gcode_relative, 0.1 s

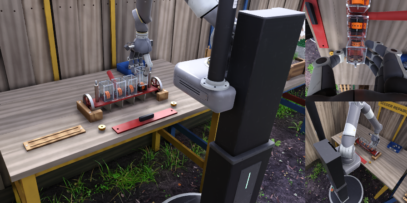R 548 77 174, 0 -1 -100, 100 7 0, 48, tips 0 -36 176, 30 34 178, 0 35 178, -30 34 178. Base. Camera -634 756 719, 74 -48 -47, -52 -85 4

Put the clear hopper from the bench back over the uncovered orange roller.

G91 G1 X0.1 Y-0.2 Z-2.5 A0.0 B0.0 C0.0 S32.9
